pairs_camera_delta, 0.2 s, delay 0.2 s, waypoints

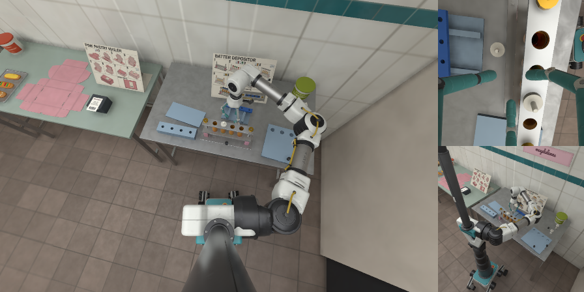R 82 -174 1021, 0 36 93, -64 72 -28, 49, tips 0 -31 200, 27 15 199, -26 15 199. Base. Head 0 69. Camera 1095, 0 -36 -93

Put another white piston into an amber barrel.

position x=+32 y=-9 z=+38 rotation rx=+0.0 ry=-6.5 rz=-17.6 grip=+1 thumb thumb_x=+0 thumb_y=+0 thumb_z=+0 index index_x=+0 index_y=+0 index_z=+1 middle middle_x=+0 middle_y=-1 middle_z=+0 | base forward=-1 left=+0 turn_left=-0.1
